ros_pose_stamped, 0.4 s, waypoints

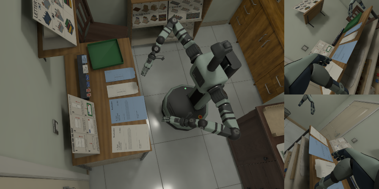R 469 -226 964, 28 22 -94, 74 58 35, 81, tips 13 -10 103, 18 89 104, 3 90 105, -11 90 102. L 471 218 957, 26 -21 -94, -75 57 -34, 81, tips 13 10 103, 18 -89 104, 3 -89 105, -11 -90 102. Base. Camera 938 507 2589, -20 -32 -93, -92 38 7
right_pose: {position: {x: 0.4688, y: -0.2260, z: 0.9644}, orientation: {x: 0.431, y: 0.885, z: 0.160, w: 0.078}}
right_gripper: {position: 0.0806}
right_thumb: {thumb_x: 0.0126, thumb_y: -0.0104, thumb_z: 0.1033}
right_index: {index_x: 0.0178, index_y: 0.0890, index_z: 0.1043}
right_middle: {middle_x: 0.0033, middle_y: 0.0896, middle_z: 0.1053}
right_ring: {ring_x: -0.0105, ring_y: 0.0899, ring_z: 0.1022}
left_pose: {position: {x: 0.4714, y: 0.2180, z: 0.9574}, orientation: {x: -0.437, y: 0.883, z: -0.155, w: 0.073}}
left_gripper: {position: 0.0806}
left_thumb: {thumb_x: 0.0126, thumb_y: 0.0103, thumb_z: 0.1033}
left_index: {index_x: 0.0177, index_y: -0.0890, index_z: 0.1043}
left_middle: {middle_x: 0.0034, middle_y: -0.0895, middle_z: 0.1053}
left_ring: {ring_x: -0.0106, ring_y: -0.0901, ring_z: 0.1021}
base: {forward: 0.0000, left: 0.0000, turn_left: 0.000}

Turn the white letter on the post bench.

right_pose: {position: {x: 0.4692, y: -0.2250, z: 0.9645}, orientation: {x: 0.431, y: 0.885, z: 0.159, w: 0.078}}
left_pose: {position: {x: 0.4718, y: 0.2190, z: 0.9570}, orientation: {x: -0.437, y: 0.883, z: -0.154, w: 0.073}}
base: {forward: 0.0320, left: 0.1200, turn_left: -0.067}
